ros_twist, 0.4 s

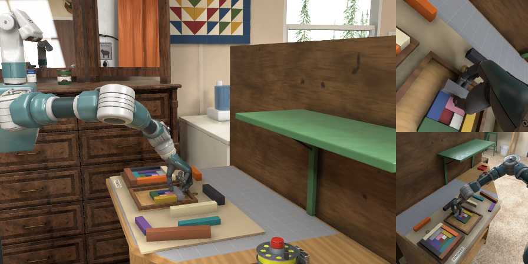R 572 -121 40, -18 -1 -98, 98 -1 -18, 21, tips 15 28 124, 24 63 125, 6 64 125, -10 43 56, -22 42 50. Base. Camera 198 -1480 517, 31 93 -19, 95 -32 -1

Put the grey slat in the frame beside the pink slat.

twist: {linear: {x: 0.000, y: 0.000, z: -0.004}, angular: {x: 0.00, y: 0.00, z: 0.00}}
gripper: {position: 0.006}
thumb: {thumb_x: 0.002, thumb_y: 0.002, thumb_z: 0.000}
index: {index_x: 0.000, index_y: 0.000, index_z: 0.000}
middle: {middle_x: 0.000, middle_y: 0.000, middle_z: 0.000}
ring: {ring_x: 0.000, ring_y: 0.000, ring_z: 0.000}
little: {little_x: 0.000, little_y: 0.000, little_z: 0.000}
cmd_vel: {linear: {x: 0.000, y: 0.000}, angular: {z: 0.000}}
